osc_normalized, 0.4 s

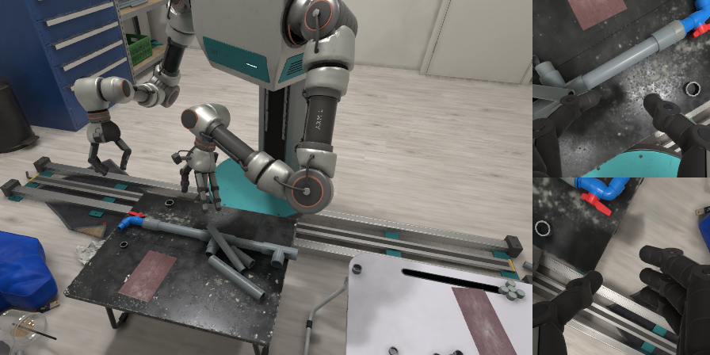R 465 -211 447, 13 26 -96, 90 -45 0, 35, tips 0 -27 145, 23 26 146, 0 26 146, -23 26 146. L 362 53 436, 42 -4 -91, -8 -100 0, 42, tips 0 31 145, 23 -103 129, 0 -29 147, -23 -103 129. Base. Camera 734 693 1058, -58 -53 -62, -69 72 2

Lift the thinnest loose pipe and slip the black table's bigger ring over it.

[0.000, 0.000, 0.000, 0.000, 0.000, 0.000, 0.43, 0.000, 0.000, 0.000, 0.000, 0.000, 0.000, 0.000, 0.000, 0.000, 0.000, 0.000, 0.000, -0.116, -0.469, -0.218, 0.020, 0.113, 0.010, 0.33, 0.000, 0.000, 0.000, 0.000, 0.000, 0.000, 0.000, 0.000, 0.000, 0.000, 0.000, 0.000, 0.000, 0.000, 0.000]
